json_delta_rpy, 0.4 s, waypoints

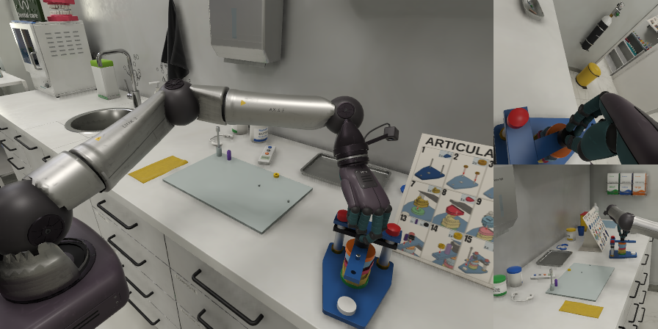R 496 -377 147, -1 0 -100, -59 -81 1, 4, tips 16 38 125, 23 56 125, 6 57 126, -10 40 66, -21 39 59. Base. Camera -4 -484 549, 68 56 -48, 63 -77 -1

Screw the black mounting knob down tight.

{"arm": {"position": {"x": 0.0, "y": 0.6, "z": 0.6}, "rotation": {"roll": 0.1, "pitch": -0.3, "yaw": -1.2}, "thumb": {"thumb_x": 0.1, "thumb_y": 1.1, "thumb_z": -1.0}, "index": {"index_x": 0.1, "index_y": 2.4, "index_z": 0.2}, "middle": {"middle_x": 1.0, "middle_y": 2.0, "middle_z": 1.1}, "ring": {"ring_x": 0.0, "ring_y": 0.0, "ring_z": -0.1}, "little": {"little_x": 0.3, "little_y": 0.2, "little_z": -0.2}}}
